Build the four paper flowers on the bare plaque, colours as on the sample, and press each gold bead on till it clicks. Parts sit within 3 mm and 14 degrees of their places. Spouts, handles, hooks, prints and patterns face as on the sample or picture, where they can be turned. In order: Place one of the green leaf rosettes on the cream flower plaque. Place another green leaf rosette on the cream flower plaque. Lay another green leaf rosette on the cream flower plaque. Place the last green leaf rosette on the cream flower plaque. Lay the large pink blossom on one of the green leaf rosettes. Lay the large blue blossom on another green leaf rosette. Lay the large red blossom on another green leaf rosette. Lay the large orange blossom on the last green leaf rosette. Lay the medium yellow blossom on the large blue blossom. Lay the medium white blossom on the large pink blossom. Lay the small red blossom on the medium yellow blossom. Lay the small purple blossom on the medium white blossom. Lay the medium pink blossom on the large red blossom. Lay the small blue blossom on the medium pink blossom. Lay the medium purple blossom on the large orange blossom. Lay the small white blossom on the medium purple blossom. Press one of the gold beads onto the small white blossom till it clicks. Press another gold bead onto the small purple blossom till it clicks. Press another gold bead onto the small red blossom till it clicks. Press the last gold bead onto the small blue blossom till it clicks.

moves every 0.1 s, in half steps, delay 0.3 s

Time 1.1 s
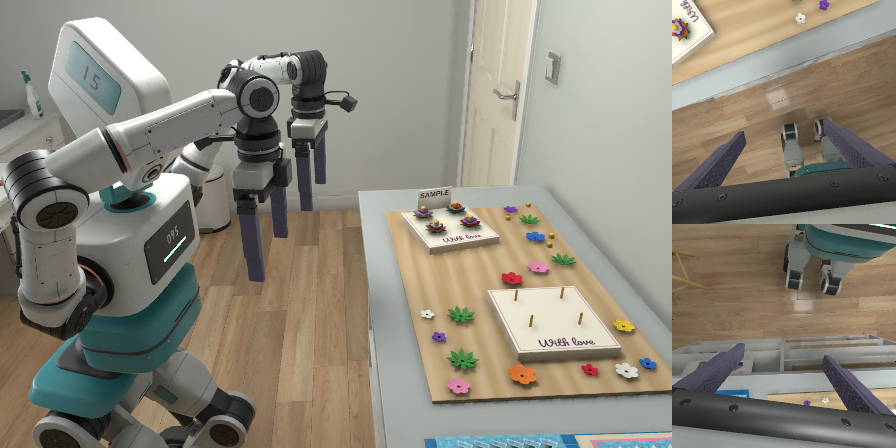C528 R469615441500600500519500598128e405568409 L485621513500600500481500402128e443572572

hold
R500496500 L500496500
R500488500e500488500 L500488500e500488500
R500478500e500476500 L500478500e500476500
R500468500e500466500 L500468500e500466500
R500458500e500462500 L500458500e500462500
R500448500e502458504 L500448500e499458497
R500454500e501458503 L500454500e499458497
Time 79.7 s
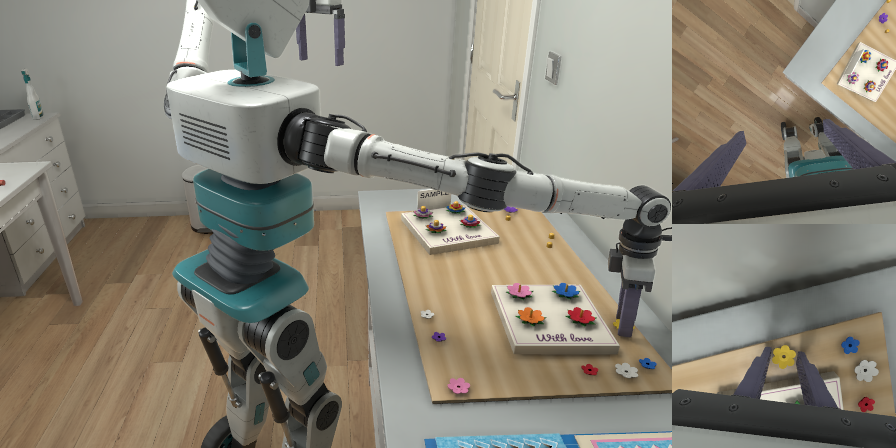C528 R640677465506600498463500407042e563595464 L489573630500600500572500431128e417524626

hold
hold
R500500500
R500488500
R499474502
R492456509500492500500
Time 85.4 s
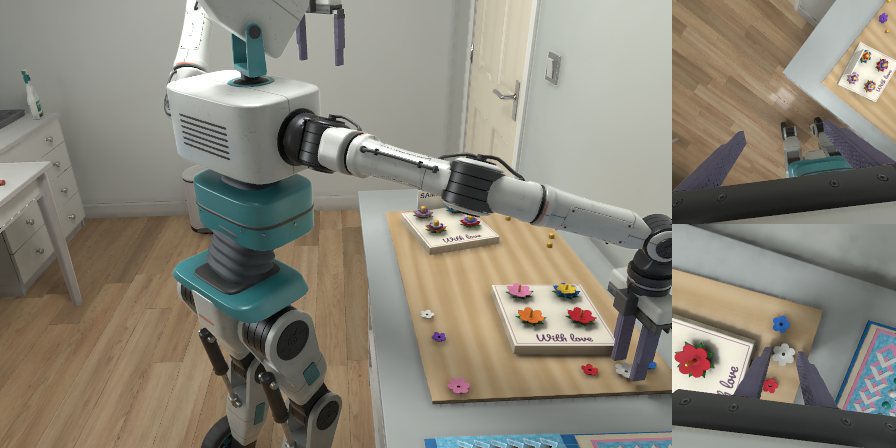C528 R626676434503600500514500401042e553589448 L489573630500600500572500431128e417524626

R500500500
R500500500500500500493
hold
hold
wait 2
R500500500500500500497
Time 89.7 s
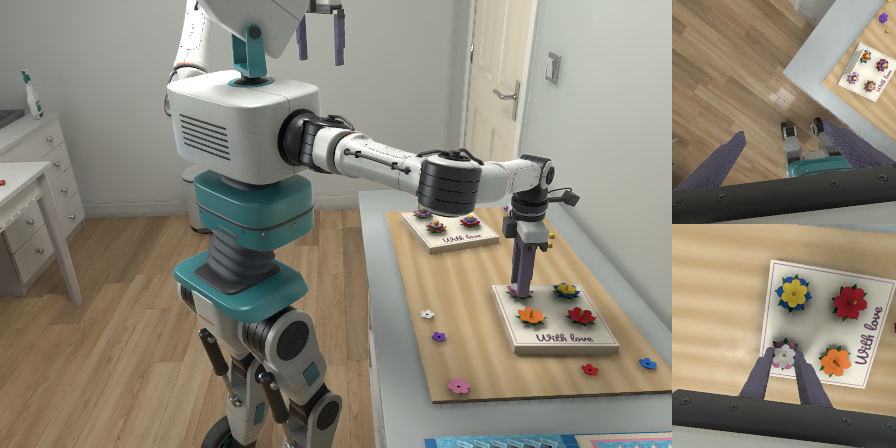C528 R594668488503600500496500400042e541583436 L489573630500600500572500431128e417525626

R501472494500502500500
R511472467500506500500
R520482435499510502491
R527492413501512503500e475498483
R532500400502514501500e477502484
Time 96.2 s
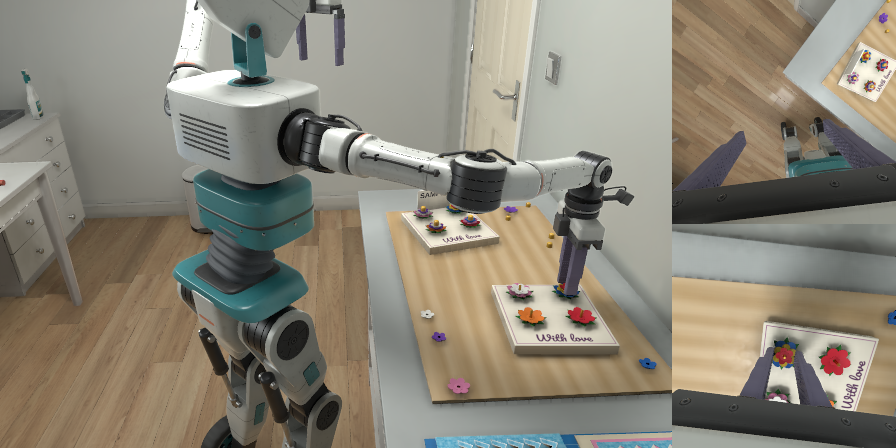C528 R618668487500600500495499400033e554589450 L489573630500600500572500431128e417524626

R468476488500504500500
R439484477500506500500
R418492469502508501500e438482440 Le498500499
R406498467502508501500
R403502467502508501500
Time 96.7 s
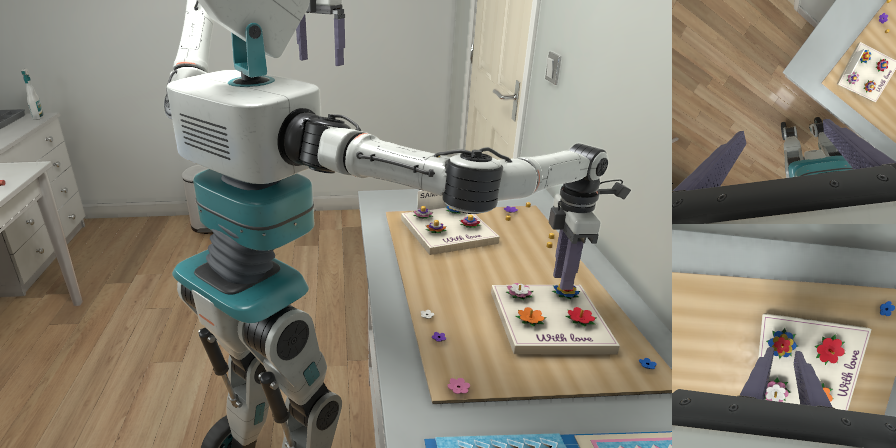C528 R611663485500600499493499400033e549586444 L489573630500600500572500431128e417524626

R401504466499508502500
R401512466501508503500
R404518466501508503500e421480464
R404522466501508503500e419488468
R406524467500508500500
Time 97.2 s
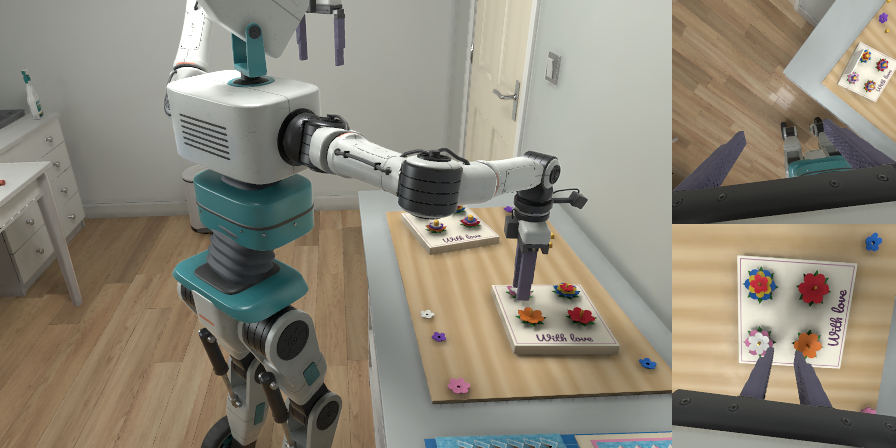C528 R585663475501600500485500401033e528579429 L489573630500600500572500431128e417524626

R406524467500508500500
R406524467501508503500
R417520471501508503500e422484493
R431518475499508502500e432490496
R452512483500506500500
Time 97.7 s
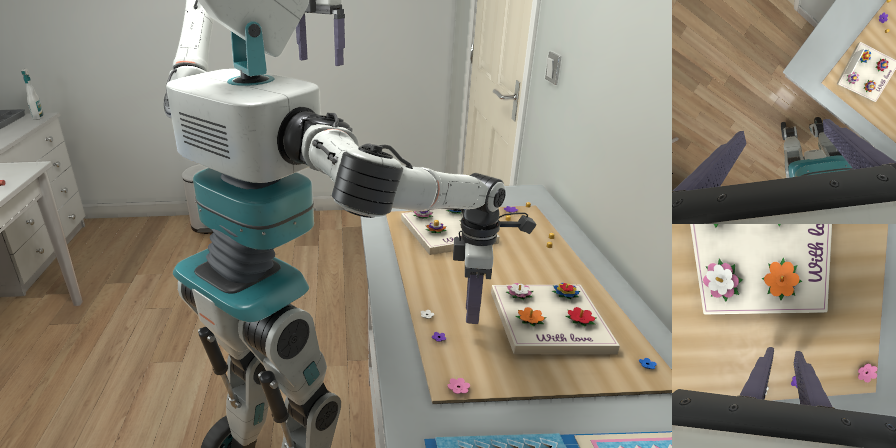C528 R558670466501600500477500403033e504573422 L489573630500600500572500431128e417524626

R469508489500506500500
R484506495
R497506498
hold
R500502500
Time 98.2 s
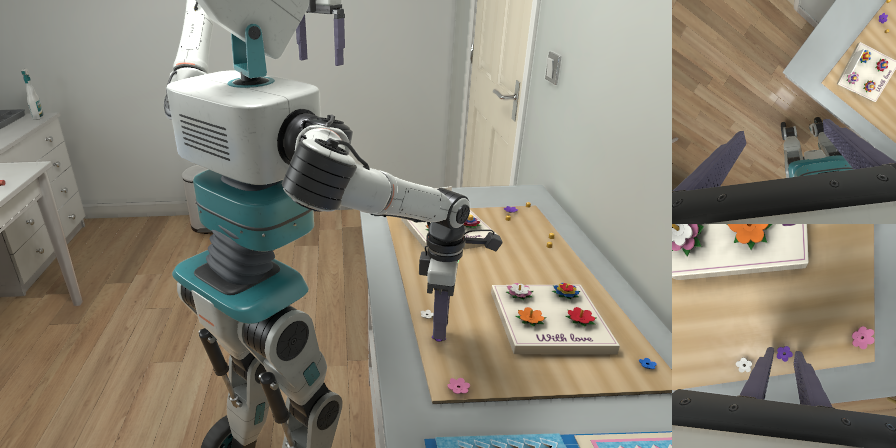C528 R546673462501600500472500404033e492571422 L489573630500600500572500431128e417525626

hold
R500500500
hold
R500508500
R500514500
R500518500
R500516500
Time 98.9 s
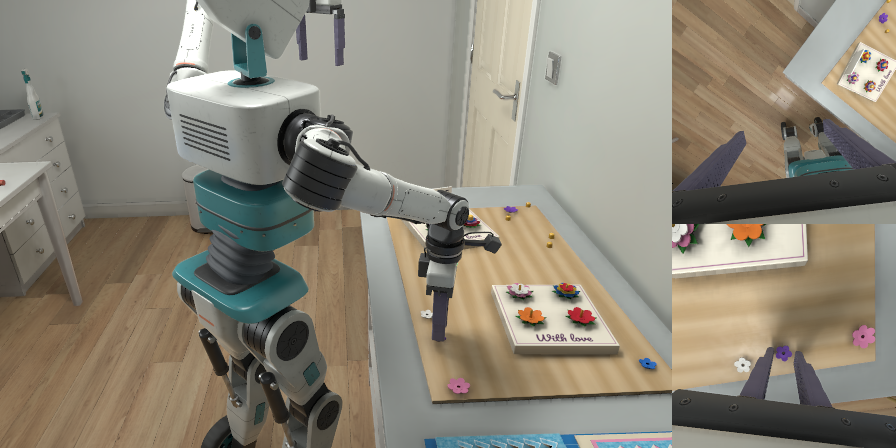C528 R546674461500600500472500404033e493571422 L489573630500600500572500431128e417525626

R499510502
hold
R500500500
R500500500500500500494
hold
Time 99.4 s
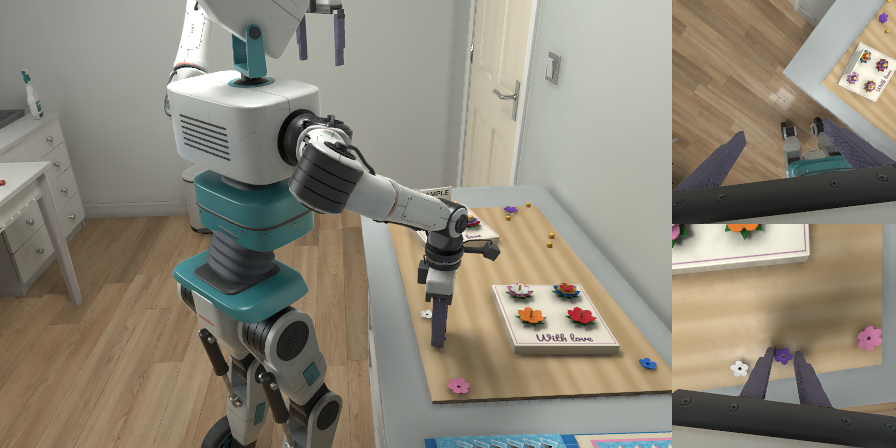C528 R546678462500600500472500404033e495572422 L489573630500600500572500431128e417525626

hold
hold
R500496500
R505486503
R515476507
R535474519502508501500
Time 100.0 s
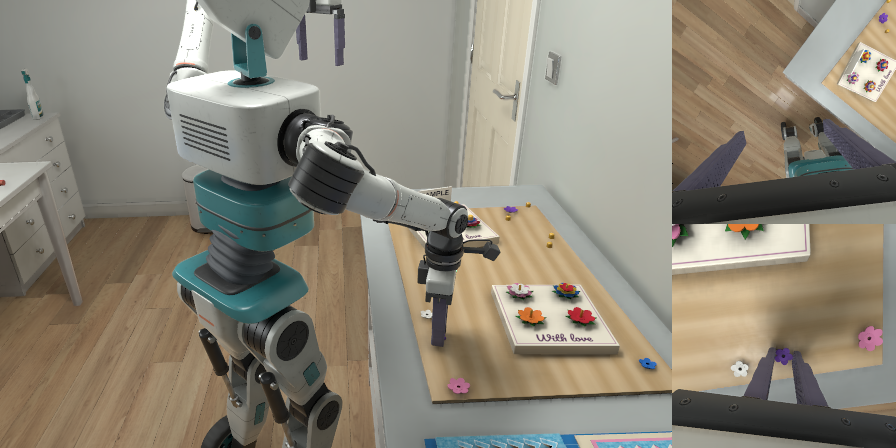C528 R546677462500600500472500404028e495572422 L489573630500600500572500431128e417525626

R558478532500514500500e558520500
R575480543499516502500e582528503
R586480547500518500500e592528511
R588480548500518500500e593524521
R587480550500518500500e588522525
